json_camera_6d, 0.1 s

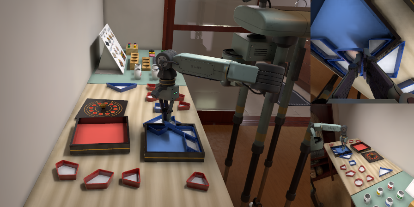R 51 61 1128, 3 93 37, -72 -24 65, 2. Base. Camera 621, 4 -90 -43
{"arm": {"position": [0.051, 0.061, 1.128], "rotation": [-0.693, 0.283, -0.663, -0.721, -0.240, 0.651], "gripper": 0.002}, "base": [0.000, 0.000, 0.000]}

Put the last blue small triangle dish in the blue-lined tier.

{"arm": {"position": [0.078, 0.081, 1.093], "rotation": [-0.680, 0.286, -0.675, -0.733, -0.227, 0.642], "gripper": 0.000}, "base": [0.000, 0.000, 0.000]}
